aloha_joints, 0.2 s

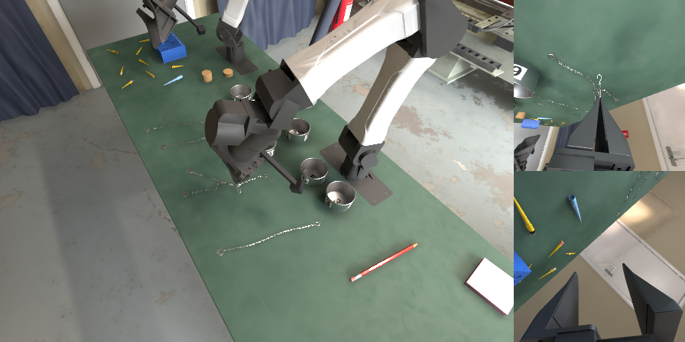R joints -47 -23 143 35 27 -22, 298 -345 111, 79 46 -41, -16 80 58, 75. L joints 13 -9 129 36 68 -49, 338 204 60, 28 -44 -85, 91 42 8, 2. Camera 504 553 593, -32 -52 -79, -85 53 0
[0.224, -0.158, 2.253, 0.633, 1.191, -0.860, 0.03, -0.823, -0.404, 2.491, 0.605, 0.478, -0.389, 1.00]

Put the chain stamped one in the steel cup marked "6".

[0.257, -0.189, 2.169, 0.743, 1.238, -0.896, 0.03, -0.823, -0.404, 2.491, 0.605, 0.478, -0.389, 1.00]
